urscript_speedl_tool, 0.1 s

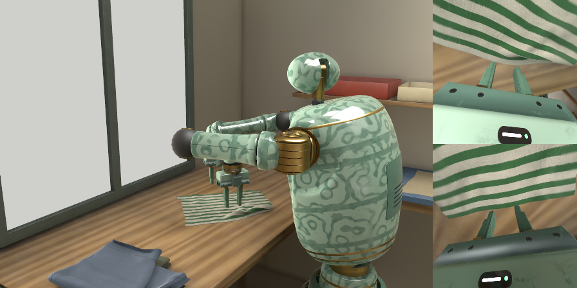R 4 622 1816, 0 100 0, -98 0 -21, 41. L 57 621 1562, 1 100 0, 94 -1 35, 38. Base. Camera 685, 0 25 97, 100 1 0

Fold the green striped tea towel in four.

speedl(in_tool([0.002, -0.004, 0.017, 0.00, 0.00, 0.00]), a=5) # right
rq_move(160) # right
speedl(in_tool([-0.001, 0.003, 0.016, 0.00, 0.00, 0.00]), a=5) # left
rq_move(167) # left
set_base([0.000, 0.000, 0.00])
